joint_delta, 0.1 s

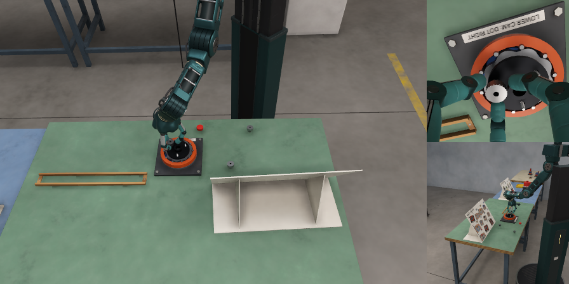R joints -29 28 55 -35 -101 -66, 473 150 878, -1 1 -100, -6 100 1, 31, tips 0 -25 152, 20 12 153, -20 12 152. Torso joints 825. Base. Camera 850 899 1859, -39 -50 -77, -76 64 -4

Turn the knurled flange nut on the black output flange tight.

R489420634458633250501t500501500i501500500m500500500 B500500500
